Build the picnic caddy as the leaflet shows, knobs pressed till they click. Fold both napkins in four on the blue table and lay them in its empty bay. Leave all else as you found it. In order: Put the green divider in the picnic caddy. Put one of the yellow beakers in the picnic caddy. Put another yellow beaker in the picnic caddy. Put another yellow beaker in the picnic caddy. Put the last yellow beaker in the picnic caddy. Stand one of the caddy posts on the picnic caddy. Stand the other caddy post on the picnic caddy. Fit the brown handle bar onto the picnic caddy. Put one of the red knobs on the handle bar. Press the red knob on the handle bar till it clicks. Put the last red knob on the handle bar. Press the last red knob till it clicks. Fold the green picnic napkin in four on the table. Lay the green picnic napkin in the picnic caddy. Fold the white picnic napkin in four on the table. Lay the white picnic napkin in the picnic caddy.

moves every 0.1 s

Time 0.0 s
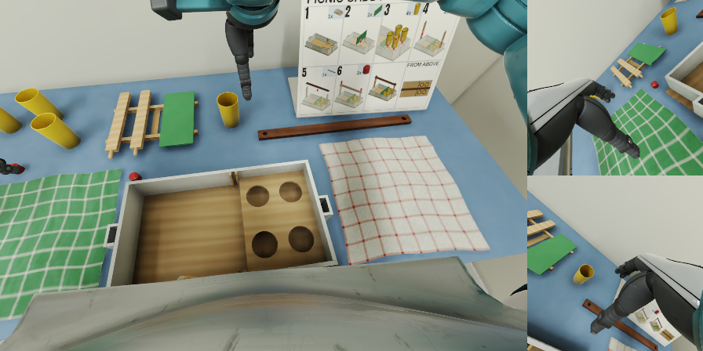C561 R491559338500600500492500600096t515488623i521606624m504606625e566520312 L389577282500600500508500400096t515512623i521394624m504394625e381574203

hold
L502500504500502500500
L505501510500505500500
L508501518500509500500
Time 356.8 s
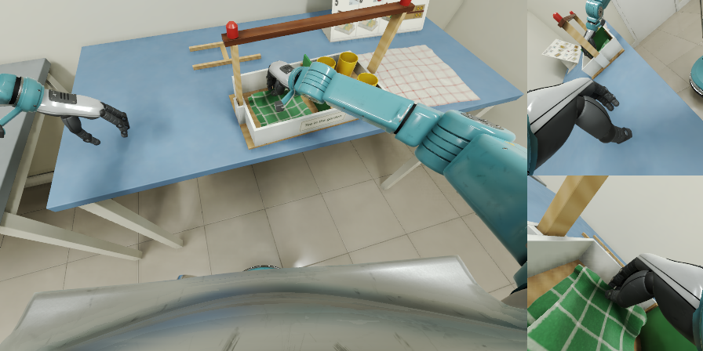C561 R507611388484592534460462583000t517541623i520557626m503555624e580568302 L402602335499600500410499456051t516486625i521421625m504420625e372554258

R497506506496502498500
R498506506496502498500e489493507
R497506506496502498500
R498504505497502498500
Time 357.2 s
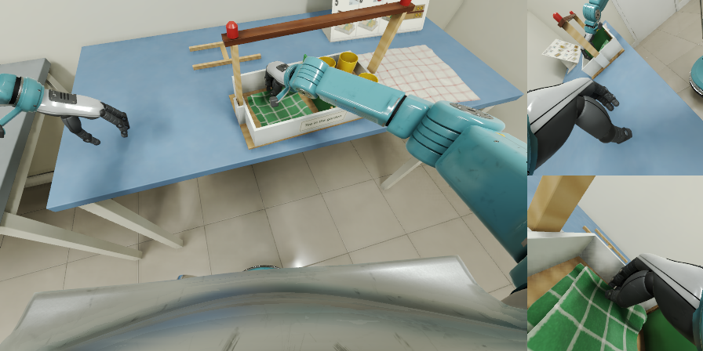C561 R506614390487595529461468587000t517541623i520557626m503555624e575565305 L402602335499600500410499456051t516486625i521421625m504420625e372554258

R498504503498502499500
Rt499506497i500494497m501500499
Rt499494500i500505499m501508500
Rt498484501i501513500m500514501
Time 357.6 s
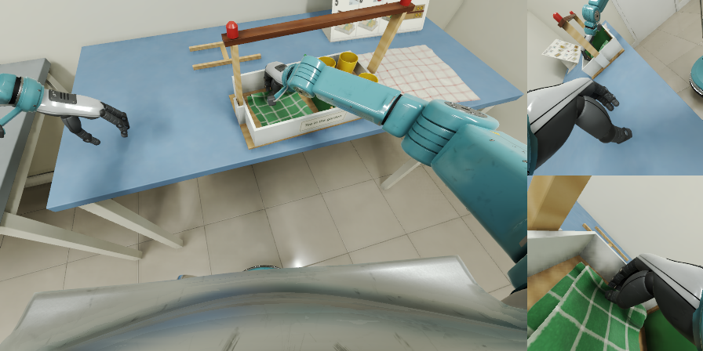C561 R506614391488595528462469587005t516539623i521558625m504559624e573565306 L402602335499600500410499456051t516486625i521421625m504420625e372554258

Rt498482501i500514500m500514501
Rt499486501m500509501
Rt500494500i500504500
hold
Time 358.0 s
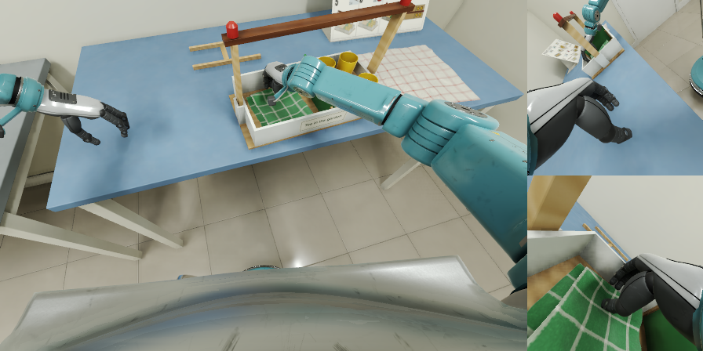C561 R506614391488595528462469587032t515523624i521570625m504570625e573565306 L402602335499600500410499456051t516486625i521421625m504420625e372554258

hold
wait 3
R500500499
Rt500505500i500497500m500498500
Rt501509499i500495499m500497499
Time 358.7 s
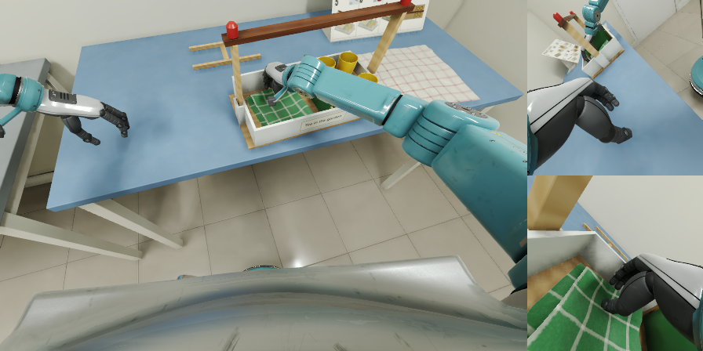C561 R506614390488595528462469587030t515525624i521569625m504570625e573565306 L402602335499600500410499456051t516486625i521421625m504420625e372554258

Rt501511498i500493499m500496499
Rt500497500i500502500m500501500
Rt499493501i500504501
hold
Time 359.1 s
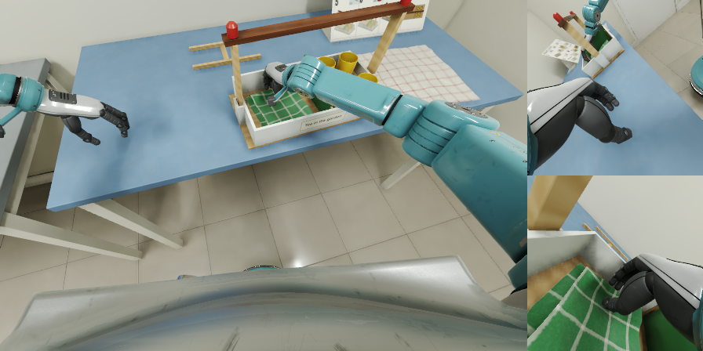C561 R506614390488595528462469587029t515526624i521569625m504569625e573565305 L402602335499600500410499456051t516486625i521421625m504420625e372554258

hold
R501492497501500501500 L507498498t500497500i500502500m500502500
R502483494503499502500 L515496495t500495500i500505500m500505500
R505476488506499502500 L522493492500501500500t500495500
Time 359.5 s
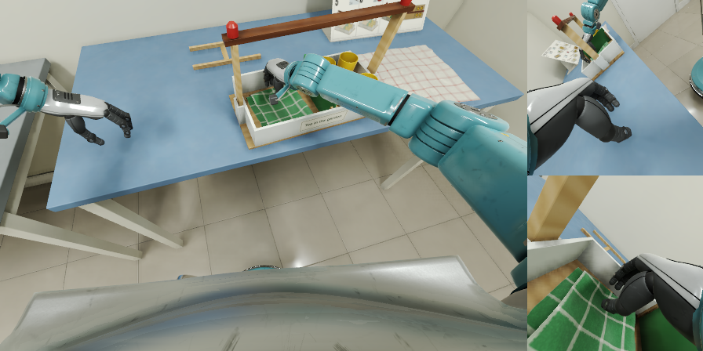C561 R506609389486594531462466586032t515523624i521570625m504570625e576565305 L406601334499600500410499457045t516483625i521424625m504423625e372554257

R508474481507498503500 L528492490t500499500i500501500m500501500
R510477475506497503500 L530492490500501500500t500495499i500502500m500501500
R511481472506497503500t500497500i500503500m500503500 L530491490t499498500m500502500
R512483470504497502500t500496500i500504500m500505500e531499485 L530491490500501499500t500496500i500503500m500502500
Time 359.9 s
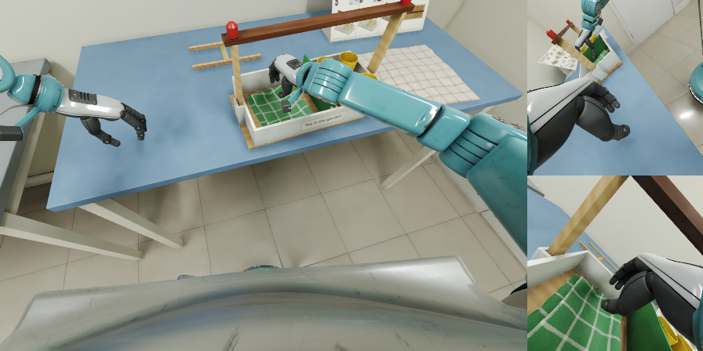C561 R511600378481590540461456581034t515522624i521571625m504571625e589567299 L419597330499600500409499458039t515480624i521426625m504426625e371554256

R512483470502498501500m500504500e529495487 L530491490500502499500t500491498i500506499m500504499
R512483470499499500500i500502500e524492490 L530492490t500501500i501500500m500501500
R512484470497499499500e521489492 L530492490t500502500i500499500
R512483471496500498500 L530491490500501499500
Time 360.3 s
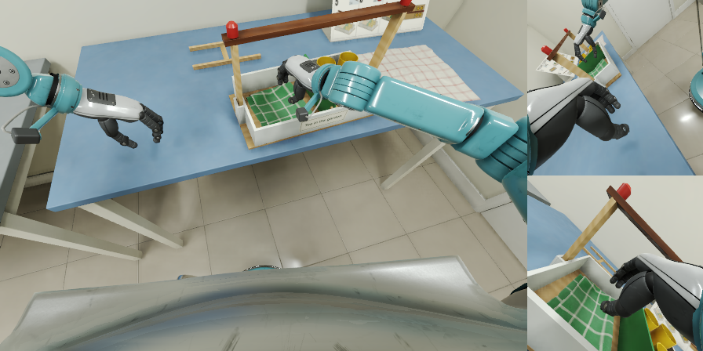C561 R516592365481590538459457581039t515520624i521574625m504574625e600564294 L432593325499600500409500459036t515478624i521428625m504427625e372554258

R512483471495500498500t500498500i500501500m500501500 L530491490500502499500
R512484470494500497500 L530492490t500501500
R513485470494500497500 L530492490500501500500
R514487470492501496500 L530491490500501500500
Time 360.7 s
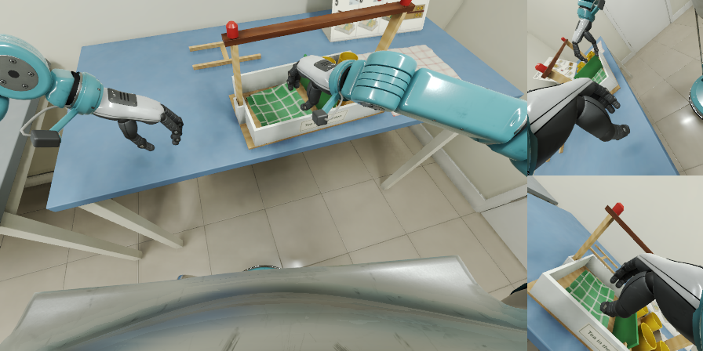C561 R522585351485594531458466584042t515518624i521575625m504575625e607558291 L445589321499600501408500461037t515479624i521427625m504427625e374555262

R514489470491502495500 L530491490
R513490472491502495500 L528492491499501500500
R512491475491501496500 L525493492500502500500e508500514
R510493481493501497500 L520494493
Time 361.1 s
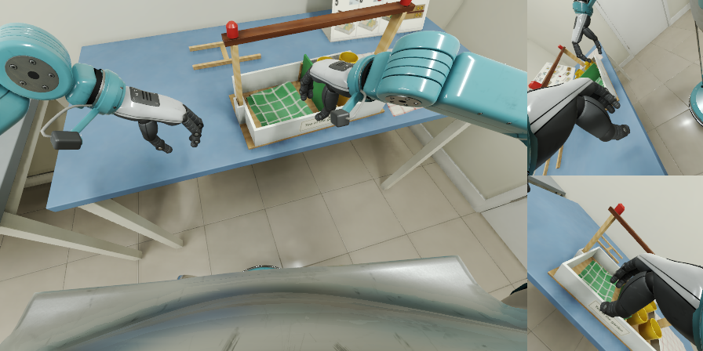C561 R527581339491598519458479589042t515518624i521575625m504575625e611553289 L457586317499600501407499463038t515480624i521427625m504427625e378556268

R507495486495501498500e506490498 L514496495
R503497493 L507498498
hold
hold
hold
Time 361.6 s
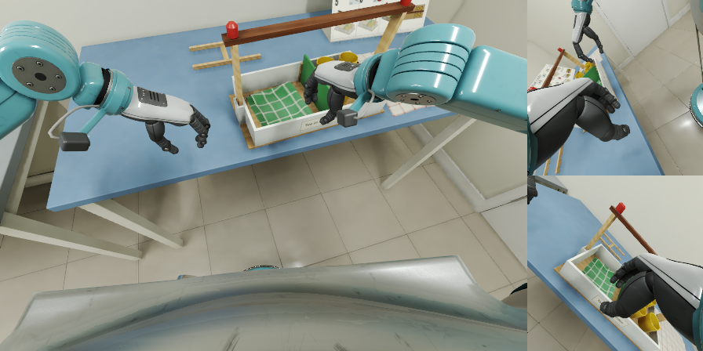C561 R529580336493598516459482589042t515518624i521575625m504575625e613550289 L459585316499600501407500463038t515480624i521427625m504427625e380556270

hold
B500498501
B501493503
B501488505
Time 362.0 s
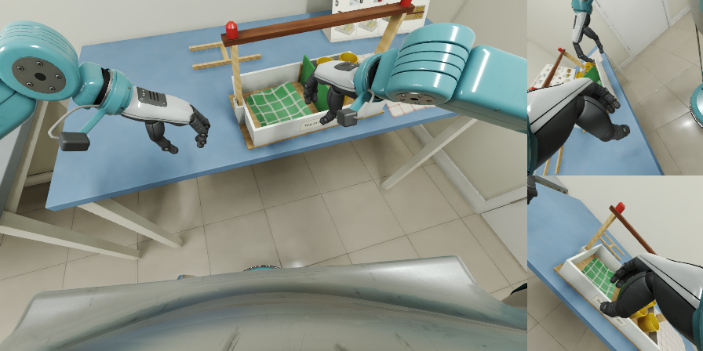C561 R529580336493598516459483589042t515518624i521575625m504575625e612550289 L459585316500600501407500463038t515480624i521427625m504427625e380556270

B501482506
B502477508
B503473511
B503468513
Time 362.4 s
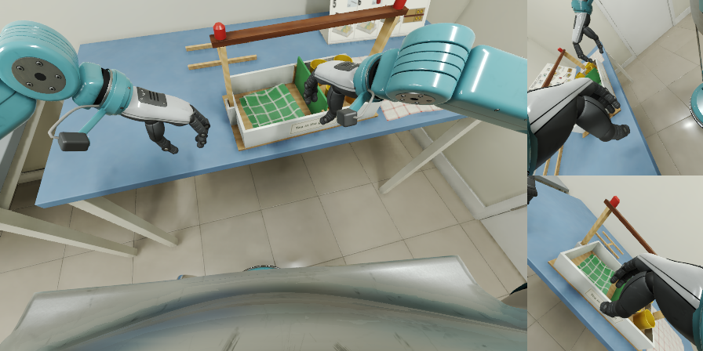C561 R529580336493598516459483589042t515518624i521575625m504575625e611550288 L459585316500600501407500463038t515480624i521427625m504427625e378556270

B503463514
B504459515
B504456517
B504452519
